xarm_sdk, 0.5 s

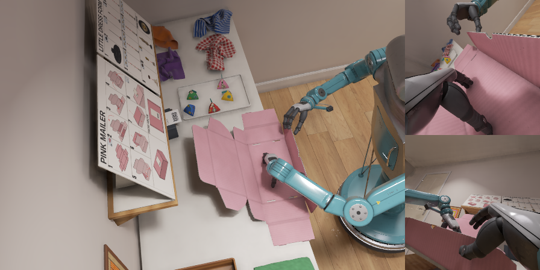R 494 -122 868, 53 74 -41, 55 7 83, 52, tips 13 12 124, 21 79 125, 4 79 126. L 617 21 795, 14 -2 -99, 0 100 -2, 96, tips 14 11 123, 21 -102 126, 4 -101 125. Base. Camera 821 821 2213, 3 -59 -80, -98 12 -12
right.set_servo_cartesian([493.9, -122.2, 868.4, 116.5, -22.0, 134.2])
right.set_gripper_position(463)
right.move_thumb(13.3, 11.6, 124.0)
right.move_index(20.8, 79.1, 125.2)
right.move_middle(4.4, 78.7, 125.6)
left.set_servo_cartesian([617.3, 20.5, 794.5, -178.7, 7.8, -179.6])
left.set_gripper_position(850)
left.move_thumb(14.1, 10.8, 123.3)
left.move_index(21.0, -101.5, 125.5)
left.move_middle(4.1, -100.5, 124.8)
base.move(0.0, 0.0, 0.0)

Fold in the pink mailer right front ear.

right.set_servo_cartesian([501.2, -191.2, 834.0, 136.0, -47.2, 110.5])
right.set_gripper_position(441)
right.move_thumb(14.7, 14.0, 124.7)
right.move_index(20.8, 79.3, 125.2)
right.move_middle(4.4, 78.9, 125.7)
left.set_servo_cartesian([616.5, 22.7, 777.3, -180.0, 6.9, -179.9])
left.set_gripper_position(834)
left.move_thumb(15.1, 7.4, 124.4)
left.move_index(21.5, -101.4, 125.6)
left.move_middle(4.4, -101.5, 125.8)
base.move(-0.1, 0.1, 0.0)
